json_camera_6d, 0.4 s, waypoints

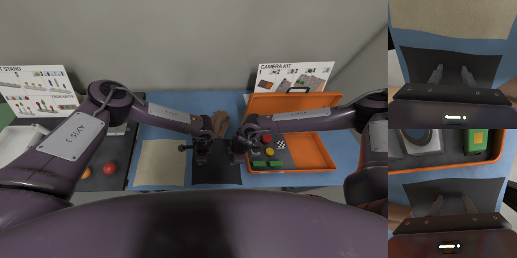R 197 151 728, 0 52 86, 1 86 -52, 46. L 32 151 728, -1 52 85, 0 -85 52, 46. Base. Head -3 58. Camera 725, 0 -52 -85
{"right": {"position": [0.197, 0.151, 0.728], "rotation": [1.000, -0.009, 0.009, 0.012, 0.856, -0.517], "gripper": 0.046}, "left": {"position": [0.032, 0.151, 0.728], "rotation": [-1.000, -0.004, -0.004, 0.001, -0.853, 0.522], "gripper": 0.046}, "base": [0.000, 0.000, 0.000], "head": [-0.049, 1.019]}

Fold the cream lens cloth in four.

{"right": {"position": [0.196, 0.152, 0.728], "rotation": [1.000, -0.007, 0.009, 0.011, 0.856, -0.516], "gripper": 0.046}, "left": {"position": [0.032, 0.152, 0.727], "rotation": [-1.000, -0.003, -0.003, 0.001, -0.854, 0.521], "gripper": 0.046}, "base": [0.000, 0.000, 0.000], "head": [-0.049, 1.018]}
